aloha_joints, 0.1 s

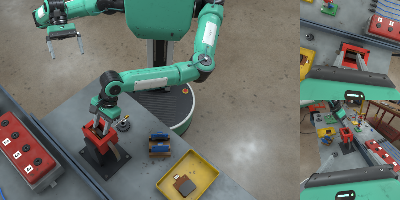R joints -4 68 41 142 -95 75 3, 441 -358 375, 77 36 -53, 53 -82 22, 110. L joints 90 -5 -74 59 -112 81 31, 729 -170 286, 37 -24 -90, -53 -85 1, 41. Torso joints 625. Base. Camera 1219 79 1228, -56 -6 -83, -11 99 0
[1.570, -0.088, -1.287, 1.032, -1.950, 1.407, 0.535, 0.37, -0.068, 1.186, 0.723, 2.473, -1.658, 1.311, 0.057, 1.00, 0.625, 0.000, 0.000, 0.000]

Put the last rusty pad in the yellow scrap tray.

[1.556, -0.147, -1.291, 0.947, -1.933, 1.363, 0.426, 0.37, -0.067, 1.188, 0.722, 2.473, -1.658, 1.309, 0.059, 1.00, 0.625, 0.000, 0.000, 0.000]
